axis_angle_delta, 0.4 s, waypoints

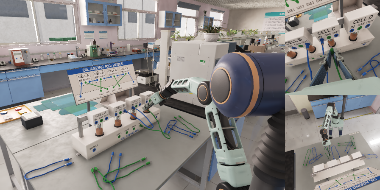R 772 -57 227, 68 24 -69, 33 -94 0, 12. Base. Camera -210 481 727, 83 -43 -34, -45 -89 2

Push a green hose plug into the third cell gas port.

position: 1.5 0.6 -0.2; rotation: 0.00 0.00 -1.00 0.5; gripper: 0.0
base: 0.0 0.0 0.0
